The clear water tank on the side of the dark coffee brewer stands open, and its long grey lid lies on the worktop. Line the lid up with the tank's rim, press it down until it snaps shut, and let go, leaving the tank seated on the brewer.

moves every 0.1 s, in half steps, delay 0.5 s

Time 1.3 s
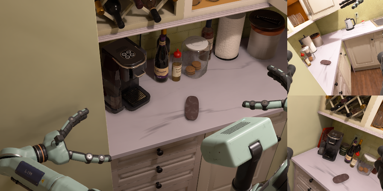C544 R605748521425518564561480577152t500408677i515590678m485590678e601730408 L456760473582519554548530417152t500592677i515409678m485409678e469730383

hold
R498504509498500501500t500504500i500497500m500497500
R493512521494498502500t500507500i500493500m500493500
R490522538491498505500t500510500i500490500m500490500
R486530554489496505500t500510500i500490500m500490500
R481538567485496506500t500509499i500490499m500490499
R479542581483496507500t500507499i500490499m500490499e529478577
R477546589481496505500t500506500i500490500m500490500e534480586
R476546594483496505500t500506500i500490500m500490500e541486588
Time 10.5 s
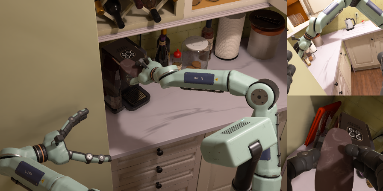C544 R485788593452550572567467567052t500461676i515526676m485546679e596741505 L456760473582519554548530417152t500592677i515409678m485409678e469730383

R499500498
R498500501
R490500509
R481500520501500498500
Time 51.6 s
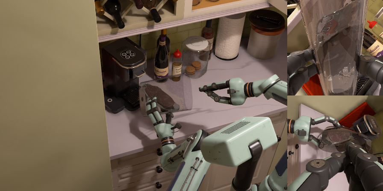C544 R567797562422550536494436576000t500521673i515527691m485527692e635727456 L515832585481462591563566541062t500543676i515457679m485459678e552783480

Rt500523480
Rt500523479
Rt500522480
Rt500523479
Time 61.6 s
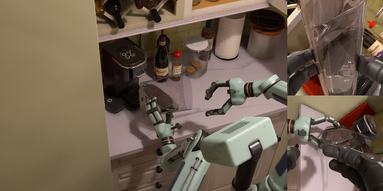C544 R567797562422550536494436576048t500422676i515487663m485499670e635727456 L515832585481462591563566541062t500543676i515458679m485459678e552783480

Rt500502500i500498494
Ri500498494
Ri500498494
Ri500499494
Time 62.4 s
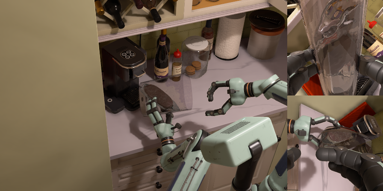C544 R567797562422550536494436576043t500424676i515480648m485498669e635727456 L515832585481462591563566541062t500543676i515458679m485459678e552783480

Rt500504500
Rt500502499
Rt500501499
Rt500501499
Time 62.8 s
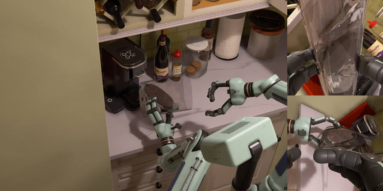C544 R567797562422550536494436576041t500424676i515479641m485498669e635727456 L515832585481462591563566541062t500543676i515458679m485459678e552783480

Rt500502499
Rt500503499
Rt500503500
Rt500502500
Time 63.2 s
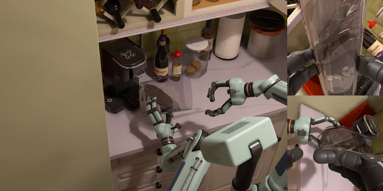C544 R567797562422550536494436576038t500428676i515479641m485498669e635727456 L515832585481462591563566541062t500543676i515458679m485459678e552783480

hold
hold
Rt500505503i500500506m500501504
Rt500535510i500514535m500512519
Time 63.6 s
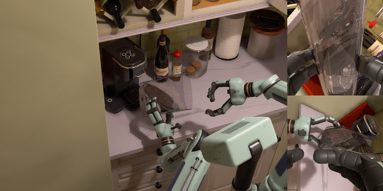C544 R567797562422550536494436576035t500431675i515479641m485498669e635727456 L515832585481462591563566541062t500543676i515458679m485459678e552783480

Rt500566507i500529545m500517519
Rt500588492i500529533m500514512
Rt500584473i500514512m500496500
Rt500556472m500496500
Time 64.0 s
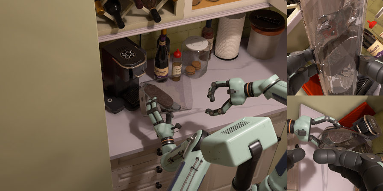C544 R567797562422550536494436576034t500432675i515479642m485498669e635727456 L515832585481462591563566541062t500543676i515458679m485459678e552783480

Rt500534480i500498500m500496499
Rt500525484i500496500m500495500
Rt500523484i500495500
Rt500521485i500494500m500494500
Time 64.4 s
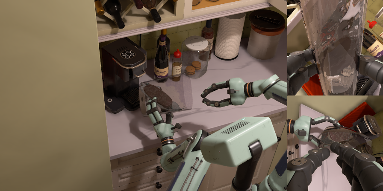C544 R567797562422550536494436576000t500504683i515512688m485516690e635727456 L515832585481462591563566541062t500543676i515457679m485459678e552783480

Rt500515490m500486498
Rt500493500
Rt500486504
Rt500486504
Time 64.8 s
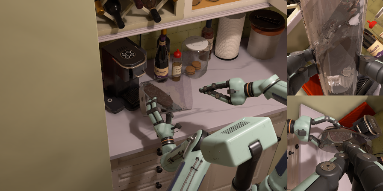C544 R567797562422550536494436576000t500520677i515526691m485527692e635727456 L515832585481462591563566541062t500543676i515458679m485459678e552783480

Rt500487504i500498500
Rt500487503m500498499
Rt500487503
Rt500487502
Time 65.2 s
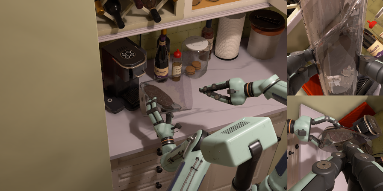C544 R567797562422550536494436576000t500513679i515521691m485520691e635727456 L515832585481462591563566541062t500543676i515458679m485459678e552783480

Rt500487502
Rt500486501
Rt500489499
Rt500491498
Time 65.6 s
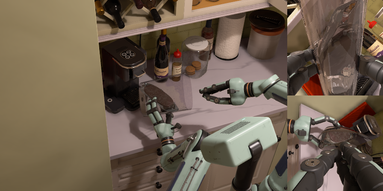C544 R567797562422550536494436576000t500497683i515518691m485509689e635727456 L515832585481462591563566541062t500543676i515458679m485459678e552783480

Rt500491497
Rt500489498
Rt500487498
R499498498502500499500t500487498
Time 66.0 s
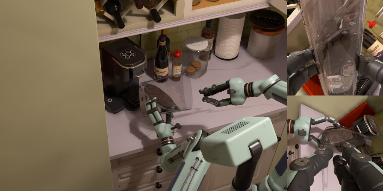C544 R567797562422550536494436576008t500481686i515517691m485506688e635727456 L515832585481462591563566541062t500543676i515458679m485459678e552783480

R502500501504498499500t500487498 L502494499501500502500
R505502503508494498500t500488497 L502494499497500505500
R506506507510492497500t500488497 L504492501495500505500
R508508508513490496500t500488496 L504492501495500505500
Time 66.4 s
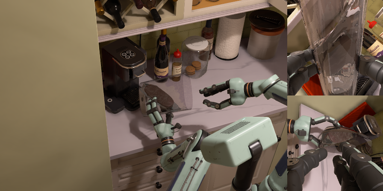C544 R567797562422550536494436576020t500469682i515517691m485506688e635727456 L515832585481462591563566541062t500543676i515458679m485459678e552783480

R511508509518486497500t500490496 L504494501493500506500
R513510511522482496500t500495497 L506494500491500507500
R514510513524480496500t500501498 L506492500494500508500
R514510513524482496500t500503499 L506492500494500508500
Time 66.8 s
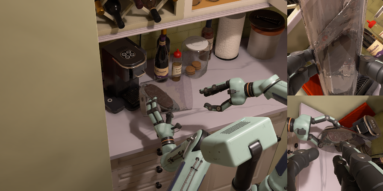C544 R567798563421550536491433574035t500454679i515517691m485506688e635727458 L516832585482464591562568539062t500543676i515458679m485459678e552782480

R514512513524482496500t500502499 L506494500491500507500
R514512515524480496500t500498500 L506492500491500507500
R514512515523480494500t500495501 L506492500492500508500
R514512513523480494500t500494502 L505492503492500508500
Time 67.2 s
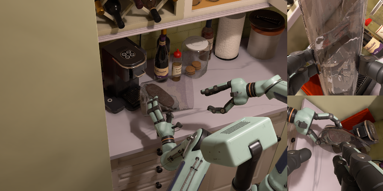C544 R570800565419547534481424562046t500443675i515517691m485506688e637728463 L517832585483469593559573535062t500543676i515458679m485459678e552778478

R514510513524480496500t500495502 L507492502492500508500
R512510513524482496500t500497501 L506490500494500508500
R514512515524482496500 L506492500493498506500
R514510513524482496500 L506494500493498506500
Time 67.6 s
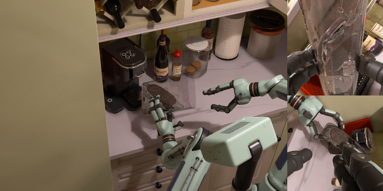C544 R572802568416545530472416547044t500445674i515517691m485506688e638730468 L518832586484474595556577531062t500543676i515458679m485459678e552776476

R514510513524482496500 L506492500493500506500
R511510511522482496500 L504492501493500506500
R509508510517486495500 L504492499495500505500
R507506509513490496500e512512515 L504492501495500505500
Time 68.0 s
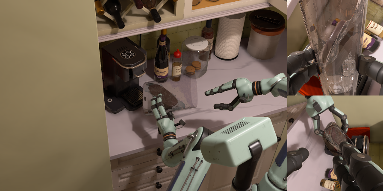C544 R575805572413543525462411524051t500438677i515517691m485506688e640733477 L520831586485480597551582525062t500543676i515458679m485460678e552771473

R505504505510492499500 L504492501497500505500
R507502502508494500500 L504492501497500505500
R502500501504496499500 L504494499497500505500
hold
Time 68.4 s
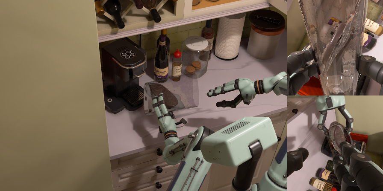C544 R578807574412542521458409506051t500438677i515517691m485506688e642735481 L520831586485485598548585520062t500543676i515458679m485460678e552769472

L500494500501500502500
R499498498 L502496499
hold
hold
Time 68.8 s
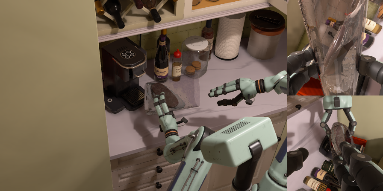C544 R580808576411542519456410495051t500438677i515517691m485506688e644737484 L522831587486489598545588517062t500543676i515458679m485460678e552766470

hold
R499500498
hold
hold
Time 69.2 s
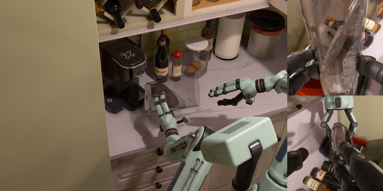C544 R579808576411542518456410495051t500438677i515517691m485506688e644737484 L522831587486490598544588516062t500543676i515458679m485460678e552766469

hold
hold
hold
hold
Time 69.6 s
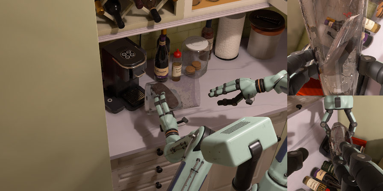C544 R579808576411542518456410495051t500438677i515517691m485506688e644737484 L522831587486490598544588516062t500543676i515458679m485460678e552766469

hold
hold
hold
hold
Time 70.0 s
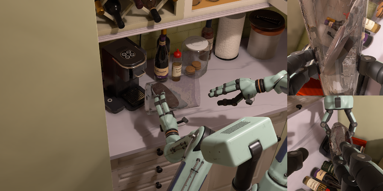C544 R579808576411542518456410495051t500438677i515517691m485506688e644737484 L522831587486490598544588516062t500543676i515458679m485460678e552766469

hold
hold
hold
hold
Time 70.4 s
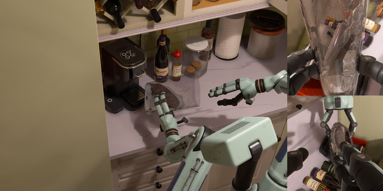C544 R579808576411542518456410495051t500438677i515517691m485506688e644737484 L522831587486490598544588516062t500543676i515458679m485460678e552766469

hold
hold
hold
hold
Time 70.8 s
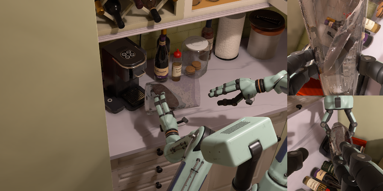C544 R579808576411542518456410495051t500438677i515517691m485506688e644737484 L522831587486490598544588516062t500543676i515458679m485460678e552766469

hold
hold
hold
hold
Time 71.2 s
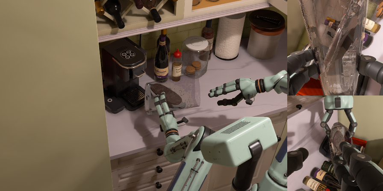C544 R579808576411542518456410495051t500438677i515517691m485506688e644737484 L522831587486490598544588516062t500543676i515458679m485460678e552766469

hold
hold
hold
hold
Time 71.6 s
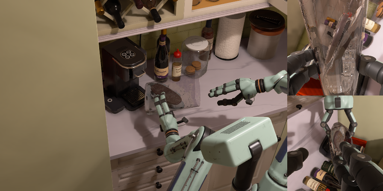C544 R579808576411542518456410495051t500438677i515517691m485506688e644737484 L522831587486490598544588516062t500543676i515458679m485460678e552766469

hold
hold
hold
hold
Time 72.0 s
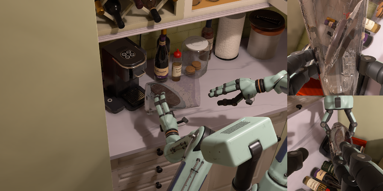C544 R579808576411542518456410495051t500438677i515517691m485506688e644737484 L522831587486490598544588516062t500543676i515458679m485460678e552766469

hold
hold
hold
hold
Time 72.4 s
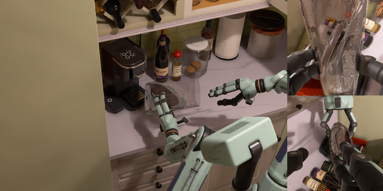C544 R579808576411542518456410495051t500438677i515517691m485506688e644737484 L522831587486490598544588516062t500543676i515458679m485460678e552766469

hold
hold
hold
hold
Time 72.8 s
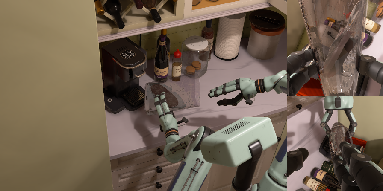C544 R579808576411542518456410495051t500438677i515517691m485506688e644737484 L522831587486490598544588516062t500543676i515458679m485460678e552766469

hold
hold
hold
hold
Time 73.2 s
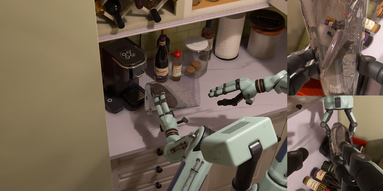C544 R579808576411542518456410495051t500438677i515517691m485506688e644737484 L522831587486490598544588516062t500543676i515458679m485460678e552766469

hold
hold
hold
hold
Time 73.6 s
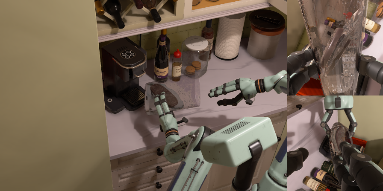C544 R579808576411542518456410495051t500438677i515517691m485506688e644737484 L522831587486490598544588516062t500543676i515458679m485460678e552766469

hold
Re510504497
hold
Re514506498
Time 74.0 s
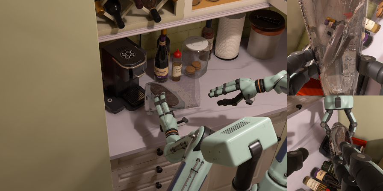C544 R579808576411542518456410495051t500438677i515517691m485506688e644737484 L522831587486490598544588516062t500543676i515458679m485460678e552766469

hold
Re516506498
hold
Re516506498
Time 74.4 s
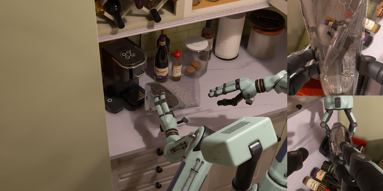C544 R579808576411542518456410495051t500438677i515517691m485506688e645738484 L522831587486490598544588516062t500543676i515458679m485460678e552766469

Re518508497
hold
Re516508498
Re522510498
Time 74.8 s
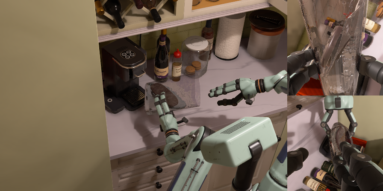C544 R579808576411542518456410495051t500438677i515517691m485506688e648739484 L522831587486490598544588516062t500543676i515458679m485460678e552766469

Re522510498
Re518510499
Re520512499
Re522512498
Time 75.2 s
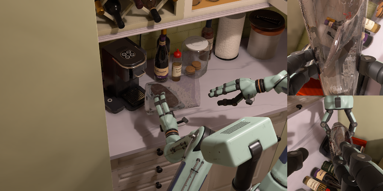C544 R579808576411542518456410495051t500438677i515517691m485506688e651740483 L522831587486490598544588516062t500543676i515458679m485460678e552766469

Re522514498
Re525516499
hold
hold
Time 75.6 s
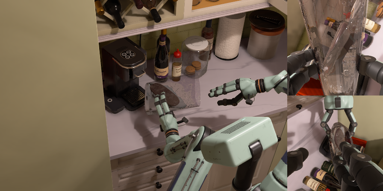C544 R579808576411542518456410495051t500438677i515517691m485506688e655743483 L522831587486490598544588516062t500543676i515458679m485460678e552766469

hold
hold
hold
hold
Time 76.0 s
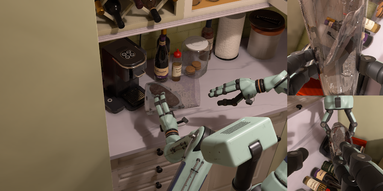C544 R579808576411542518456410495051t500438677i515517691m485506688e660745483 L522831587486490598544588516062t500543676i515458679m485460678e552766469

hold
R498498499504498501500
R494498502509496502500
R492500502513494503500
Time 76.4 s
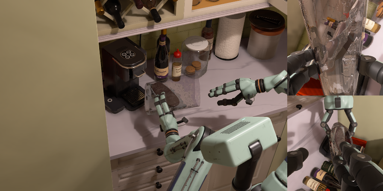C544 R579808576411542518456410495051t500438677i515517691m485506688e660745483 L522831587486490598544588516062t500543676i515458679m485460678e552766469

R488500503518492503500
R488500501519492503500
R487500504519492503500
R487502504520490505500
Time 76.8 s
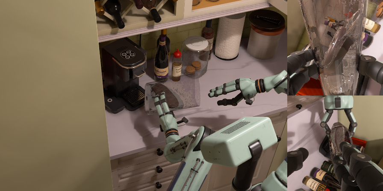C544 R579808576411542518457410493051t500438677i515517691m485506688e661746483 L522831587486490598544588516062t500543676i515458679m485460678e552766469

R487502504520490505500
R488500503520490505500
R486498502522490504500
R487500504521490502500
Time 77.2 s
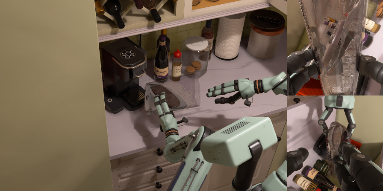C544 R577808577409538518459411479051t500438677i515517691m485506688e664750485 L522831587486490598544588516062t500543676i515458679m485460678e552766469

R487502506519490503500
R487500504520490505500
R485500504520492505500e528546519
R478504504518494503500e529552523
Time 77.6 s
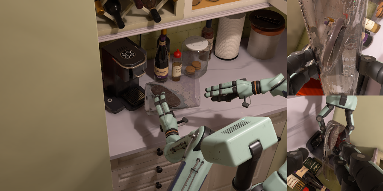C544 R574809578407532516464414463051t500438677i515517691m485506688e669756489 L522831587486490598544588516062t500543676i515458679m485460678e552766469

R471510506513494503500
R462514506507496502500
R456518506
R456520506
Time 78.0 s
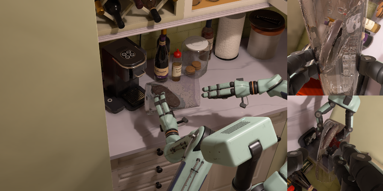C544 R571809579405527514469419449051t500438677i515517691m485506688e672761492 L522831587486490598544588516062t500543676i515458679m485460678e552766469

R456520506
R456520506
R456518506
R458518505
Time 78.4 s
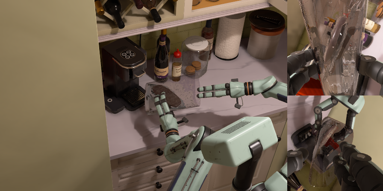C544 R564812581404524512474424440051t500438677i515517691m485506688e675771500 L522831587486490598544588516062t500543676i515458679m485460678e552766469

R462518506
R468514505502500499500
R472512504
R476510503
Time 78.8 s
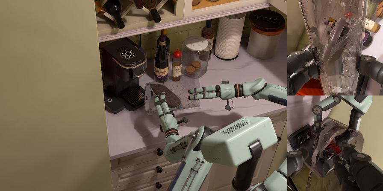C544 R554816583404524512474424440051t500438677i515517691m485506688e672775507 L522831587486490598544588516062t500543676i515458679m485460678e552766469

R476510503
R478508502
R482506503
R490504501
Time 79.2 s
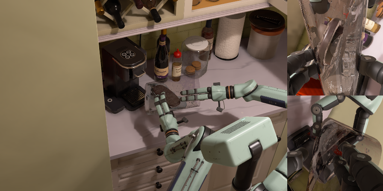C544 R546820584404524512474424440051t500438677i515517691m485506688e669779512 L522831587486490598544588516062t500543676i515458679m485460678e552766469

hold
hold
hold
hold
